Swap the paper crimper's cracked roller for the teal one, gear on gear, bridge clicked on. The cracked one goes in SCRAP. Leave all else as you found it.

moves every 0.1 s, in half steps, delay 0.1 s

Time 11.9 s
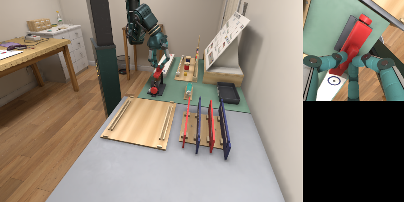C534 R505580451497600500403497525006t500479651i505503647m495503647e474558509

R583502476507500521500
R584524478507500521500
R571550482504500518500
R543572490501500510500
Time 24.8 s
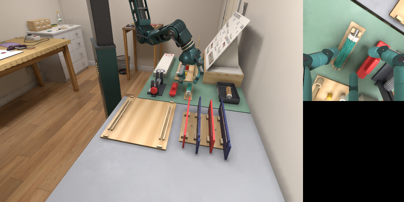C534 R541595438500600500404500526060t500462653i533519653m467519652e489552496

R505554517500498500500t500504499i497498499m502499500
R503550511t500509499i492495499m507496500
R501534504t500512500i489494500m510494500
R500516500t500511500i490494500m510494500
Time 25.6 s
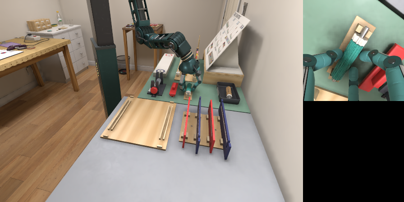C534 R542606441500600500403500525032t500469653i517510651m481511651e488554500

Rt500545470i462478461m538478462
Ri469482468m531482469
Ri473484473m526485475
hold
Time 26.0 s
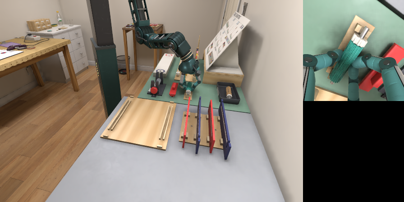C534 R542606441500600500403500525011t500471652i505503643m495503642e488554500

R503500500
hold
hold
hold
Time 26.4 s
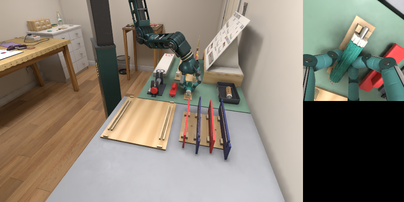C534 R542607441500600500403500525011t500471652i505503643m495503642e488554500

hold
hold
R500484500
R500466500
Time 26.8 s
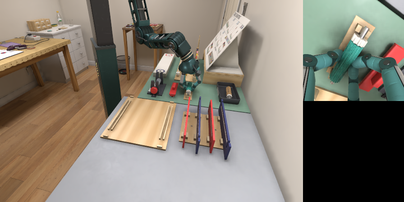C534 R542606441500600500403500525011t500471652i505503643m495503642e488554500

R500444500
R496428501
R472424508
R443432516
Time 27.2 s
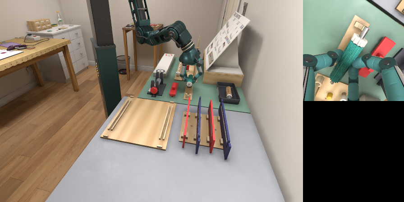C534 R541593441500600500403500525011t500471652i505503643m495503642e488553499

R419460522
R402486525
R396500528
R396502528
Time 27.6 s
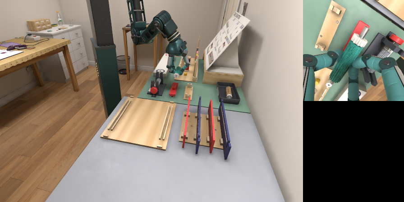C534 R523586446500600500403501525011t500471652i505503643m495503642e481556503

R402502525
R413504522
R440514516
R469522508
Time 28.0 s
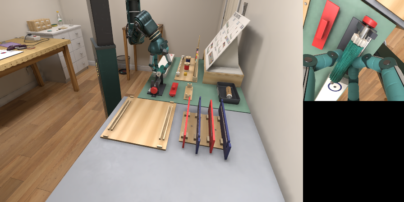C534 R504586451501600500403501525011t500471652i505503643m495503642e473558512

R489516503
hold
hold
hold
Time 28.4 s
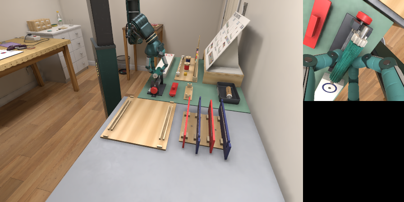C534 R501589452500600500403500525011t500471652i505503643m495503642e472559515

R500510500497498500500
R501520501496496501500
R501526501496498501500
R500526500496498501500
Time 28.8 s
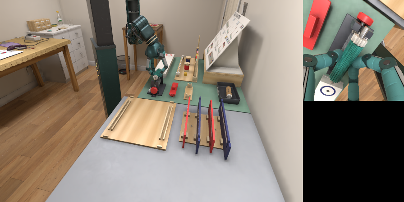C534 R501592452499600498403500524011t500471652i505503643m495503642e472559517

R500528500
R501526499
R500522500
R501516501t500544471i474485474m525485476
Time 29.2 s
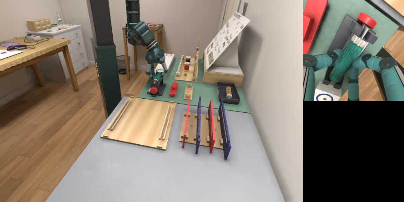C534 R501598451499600497403500523011t500471652i505503643m495503642e471559519

R501510501t500535481i483490487m516491488
Rt500514494i505503503m495503504
Rt500497500i522513509m478513510
Rt500495500i526515509m475514509
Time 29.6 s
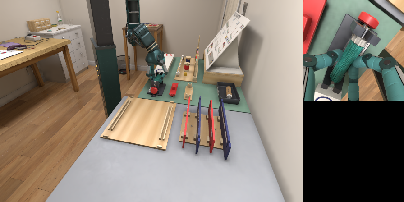C534 R501600452499600497403500523015t500470652i507504644m493504644e471559520

Rt500494500i526515507m476514507
Ri510506502m491505502
Rt500499500i501501500m498501500
Rt500501500
